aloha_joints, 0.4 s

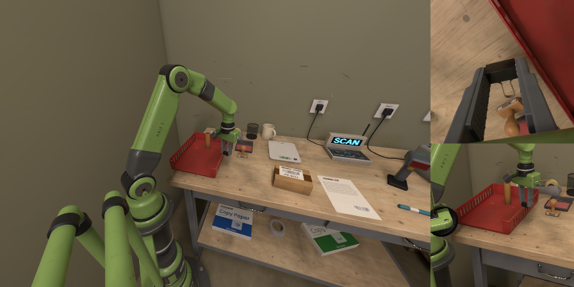R joints -14 27 99 -17 64 -26, 398 97 94, 0 0 -100, -37 93 0, 31. Camera 45 -402 511, 43 75 -51, 87 -50 0
[-0.239, 0.464, 1.722, -0.303, 1.115, -0.446, 0.29]

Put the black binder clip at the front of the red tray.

[-0.453, 0.324, 1.968, -0.261, 0.991, -0.195, 0.00]
